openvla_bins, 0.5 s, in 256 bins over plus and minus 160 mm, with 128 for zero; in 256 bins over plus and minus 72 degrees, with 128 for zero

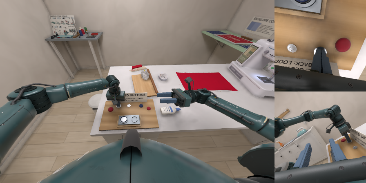R 116 31 451, -100 4 -5, -6 -42 90, 47. L -133 92 647, 1 69 72, -100 -3 4, 1. Base. Camera 557, 0 -70 -71

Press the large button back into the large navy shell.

128 128 128 128 128 128 109 147 138 74 128 125 125 0 128 128 128
